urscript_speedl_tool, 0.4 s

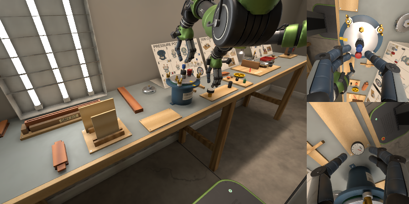R 313 332 772, 0 100 -4, 14 -4 -99, 49, tips 0 -34 145, 12 33 147, -12 33 147. L 147 188 747, 5 100 -6, -56 8 83, 30, tips 0 24 146, 12 -24 147, -12 -23 147. Base. Camera 428, -2 50 87, 100 4 0

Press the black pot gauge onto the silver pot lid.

speedl(in_tool([-0.002, 0.000, 0.000, 0.00, 0.00, 0.00]), a=5) # right
rq_move(156) # right
set_thumb([0.000, 0.000, 0.000]) # right
set_index([0.000, 0.000, 0.000]) # right
set_middle([0.000, 0.000, 0.000]) # right
speedl(in_tool([0.241, -0.012, -0.001, -0.06, -0.04, -0.53]), a=5) # left
rq_move(194) # left
set_thumb([0.000, 0.000, 0.000]) # left
set_index([0.000, 0.003, -0.002]) # left
set_middle([0.000, 0.000, 0.000]) # left
set_base([0.000, 0.000, 0.000])
